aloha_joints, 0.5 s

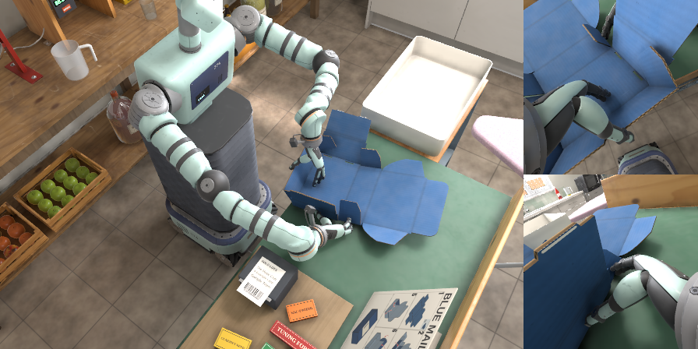R joints 78 31 -39 27 138 -87 24, 663 -124 35, -47 71 -53, 88 39 -26, 81, tips 13 -10 103, 19 88 104, 3 91 105. L joints 81 30 -58 92 97 -100 122, 507 -46 39, -38 -38 -84, -88 -11 45, 78, tips 15 1 105, 18 -89 104, 2 -89 104. Torso joints 189. Base. Camera 927 -723 1175, -38 43 -82, 81 59 -6
[1.411, 0.527, -1.016, 1.608, 1.688, -1.739, 2.122, 0.96, 0.015, 0.001, 0.105, 0.018, -0.089, 0.104, 0.002, -0.089, 0.104, 1.360, 0.538, -0.686, 0.467, 2.401, -1.526, 0.420, 1.00, 0.013, -0.010, 0.103, 0.019, 0.088, 0.104, 0.003, 0.091, 0.105, 0.189, 0.000, 0.000, 0.000]

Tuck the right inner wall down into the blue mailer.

[1.393, 0.517, -1.011, 1.582, 1.697, -1.722, 2.089, 0.57, 0.019, -0.038, 0.098, 0.018, -0.089, 0.104, 0.002, -0.103, 0.102, 1.375, 0.520, -0.683, 0.426, 2.410, -1.550, 0.407, 0.98, 0.014, -0.010, 0.104, 0.017, 0.080, 0.106, 0.006, 0.083, 0.107, 0.189, 0.000, 0.000, 0.000]
